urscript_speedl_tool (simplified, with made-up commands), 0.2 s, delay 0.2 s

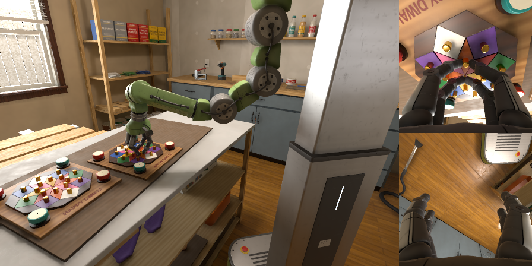R 773 295 1108, 0 100 0, -98 0 -20, 126, tips 18 -74 147, 18 74 147, -18 74 147, -18 -74 147. L -249 394 782, -14 98 15, -73 0 -68, 8, tips 18 12 147, 18 -12 147, -18 -7 146, -18 5 146. Base. Camera 442, 1 37 93, 100 -2 0

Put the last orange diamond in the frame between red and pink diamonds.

right: speedl(in_tool([0.000, 0.000, 0.000, 0.00, 0.00, 0.00]), a=5)
right: rq_move(0)
right: set_thumb([0.000, 0.000, 0.000])
right: set_index([0.000, 0.000, 0.000])
right: set_middle([0.000, 0.000, 0.000])
right: set_ring([0.000, 0.000, 0.000])
left: speedl(in_tool([0.000, 0.000, 0.000, 0.00, 0.00, 0.00]), a=5)
left: rq_move(237)
left: set_thumb([0.000, 0.046, 0.015])
left: set_index([0.000, -0.061, 0.020])
left: set_middle([0.000, -0.051, 0.020])
left: set_ring([0.000, 0.051, 0.021])
set_base([0.000, 0.000, 0.00])
